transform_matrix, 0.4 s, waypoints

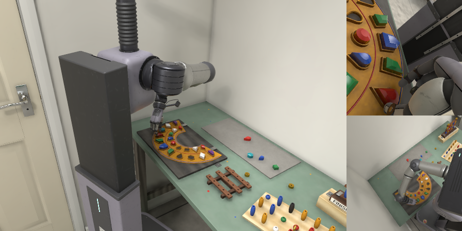R 270 68 805, 0 -1 -100, -94 -33 0, 18, tips 12 18 104, 13 60 105, 6 36 62, -8 34 55. Base. Camera -570 -684 1527, 69 54 -49, 62 -78 1
matrix: 0.327 -0.945 0.004 0.270 -0.945 -0.327 -0.014 0.068 0.014 0.001 -1.000 0.805; gripper: 0.018; thumb: 0.012 0.018 0.104; index: 0.013 0.060 0.105; middle: 0.006 0.036 0.062; ring: -0.008 0.034 0.055
base: 0.000 0.000 0.000

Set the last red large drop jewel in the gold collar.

matrix: 0.560 -0.827 0.051 0.359 -0.823 -0.562 -0.081 -0.047 0.096 0.004 -0.995 0.826; gripper: 0.020; thumb: 0.012 0.016 0.104; index: 0.013 0.062 0.105; middle: 0.006 0.037 0.061
